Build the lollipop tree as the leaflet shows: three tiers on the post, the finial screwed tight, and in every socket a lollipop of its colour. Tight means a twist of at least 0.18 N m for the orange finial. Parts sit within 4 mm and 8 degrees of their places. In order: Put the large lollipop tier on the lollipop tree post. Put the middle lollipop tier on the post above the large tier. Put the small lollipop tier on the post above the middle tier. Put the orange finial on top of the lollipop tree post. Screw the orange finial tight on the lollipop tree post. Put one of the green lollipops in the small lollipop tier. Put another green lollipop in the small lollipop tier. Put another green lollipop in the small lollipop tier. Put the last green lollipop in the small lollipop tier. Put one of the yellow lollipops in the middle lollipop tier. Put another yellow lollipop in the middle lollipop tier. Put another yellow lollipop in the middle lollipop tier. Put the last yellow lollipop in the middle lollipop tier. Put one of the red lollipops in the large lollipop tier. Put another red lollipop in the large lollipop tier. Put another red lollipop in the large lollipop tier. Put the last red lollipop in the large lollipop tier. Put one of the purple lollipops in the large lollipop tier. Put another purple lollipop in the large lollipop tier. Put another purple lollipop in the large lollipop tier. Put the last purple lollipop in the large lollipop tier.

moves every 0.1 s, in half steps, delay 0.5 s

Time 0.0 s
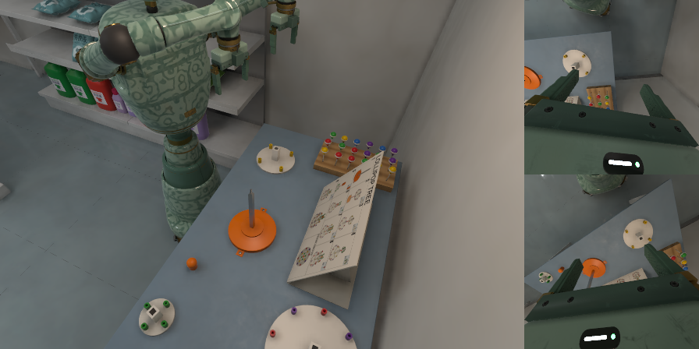C548 R475628462500600500567500575110e413578426 L520625527500600501567499575110e512592596

hold
B501499501
B503496502
B506492504
R499500497 L499498497 B509488507
B512484509
B514480511
B517477513
B520474515
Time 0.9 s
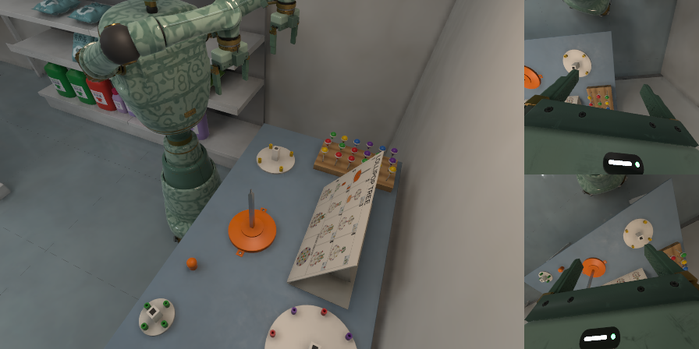C548 R475628461500600500566500575110e413578425 L520625526500600501566499575110e512592595

L499500497 B522471517
B523469518
B525467519
B527465520
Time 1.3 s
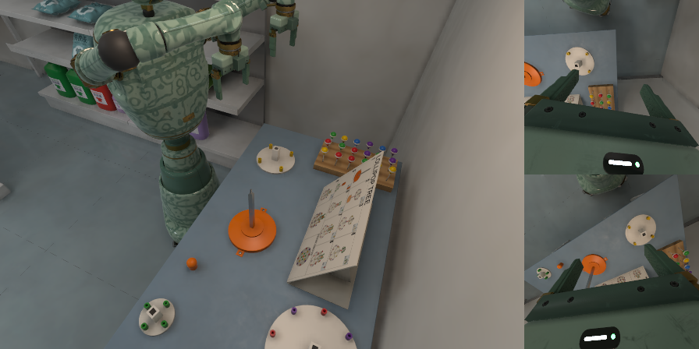C548 R476628454500600500564500577110e415578417 L520625521500600501564499577110e509592590

B528463521
B529462522
B529462522
B529462522
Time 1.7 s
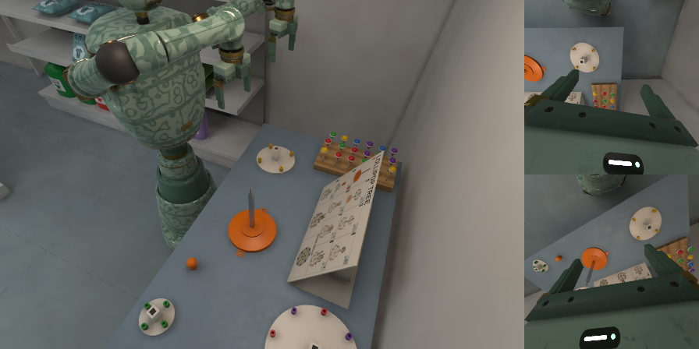C548 R479628442500600500560500580110e419578402 L518625511500600501560499580110e505592580

B529463522
B528464521
B527464520
B525466519
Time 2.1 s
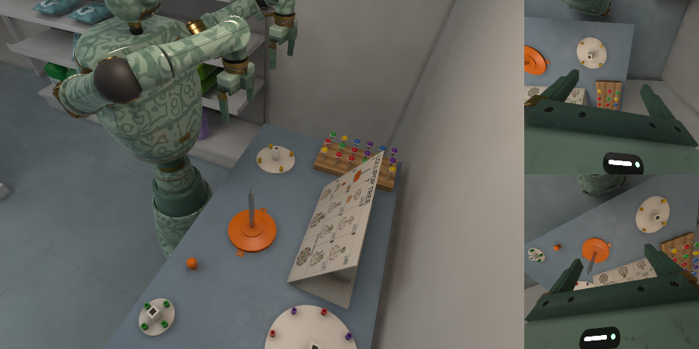C548 R483628427501600500555500584110e426578384 L518625498500600501555499584110e500592567

B524468519
B523470517
B520473515
B517477514
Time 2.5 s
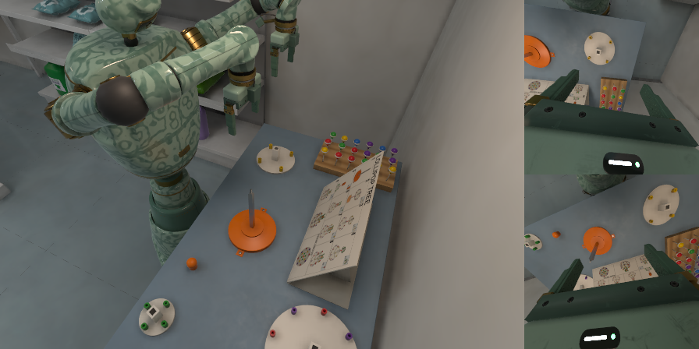C548 R488628413500600500549500587110e434578366 L519625486500600501549499587110e496592553

B515480512
B513483509
B510487507
B507491505
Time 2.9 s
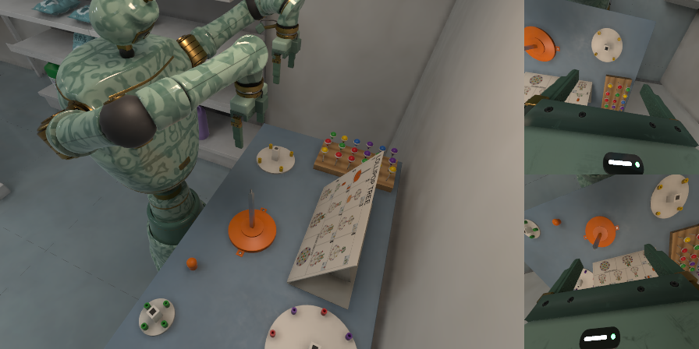C548 R493628401501600500544500590110e442578350 L519625475500600501544499590110e493592541

B503495503
hold
hold
hold
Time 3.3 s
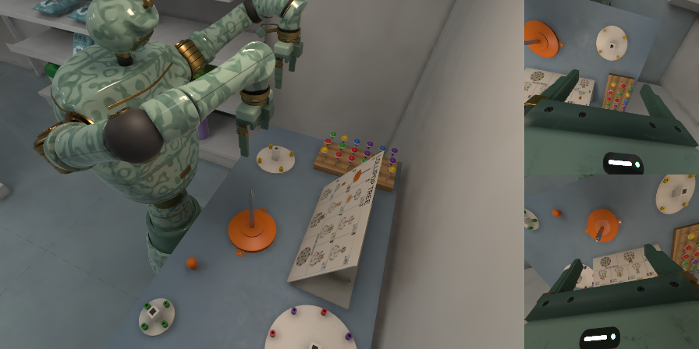C548 R497628394501600500541500591110e448578341 L520625469500600501541499591110e492592533

hold
hold
hold
hold
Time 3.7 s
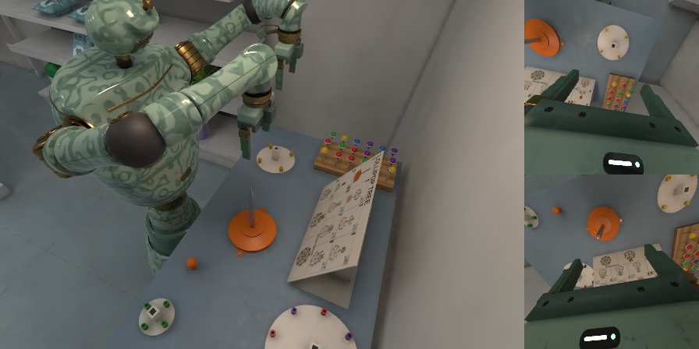C548 R497628392501600500540500591110e449578338 L520625468500600501540499591110e491592531

hold
R499500502502502501500
R500502506508508501500e499502496
R500504511514514503500
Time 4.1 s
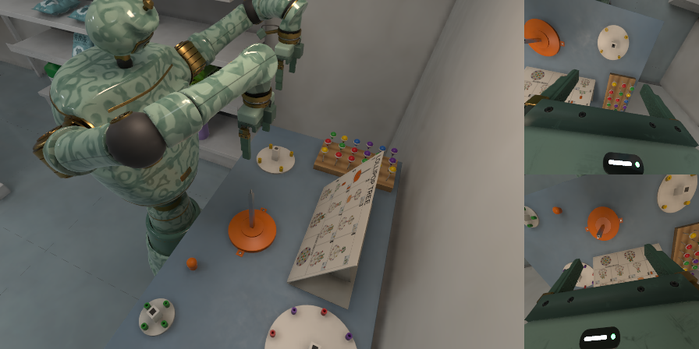C548 R497628392500600500540500591110e449578338 L520625468500600501540499591110e491592531

R502504513518520504500e497504490
R502504518523528506500e494502487
R504500525529536508500e493506483
R506498530536544513500e495510479
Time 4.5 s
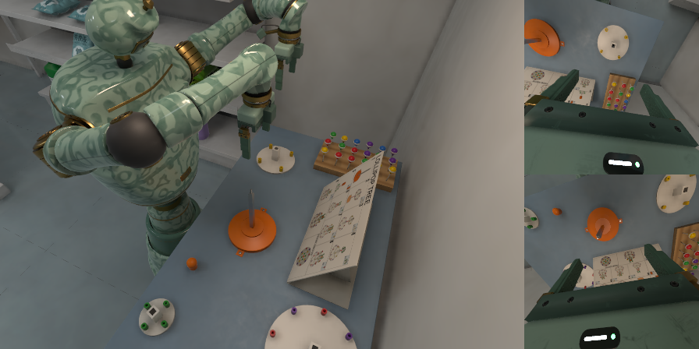C548 R497628393500600501542499591110e449579338 L520625468500600501540499591110e491592531

R512492532541550515500e492510476
R518484534546558521500e491512473
R526476535552566527500e489516471
R535464532556574533500e488518468
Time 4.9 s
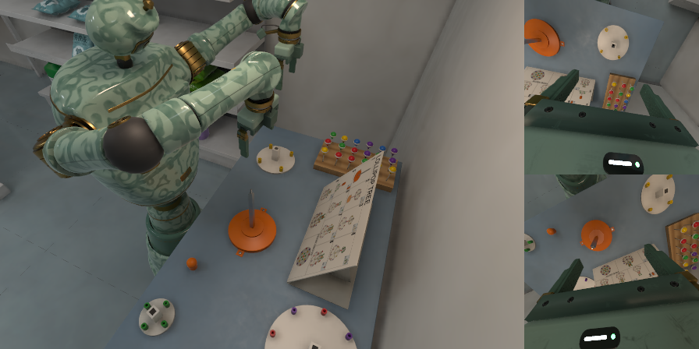C548 R498629396498599517558487581110e449579336 L520625468500600501540499591110e491592531

R548456521562580541500e486518467
R562446510566586547500e484518467
R575440491571590555500e481520463
R589438466578592562500e481522463
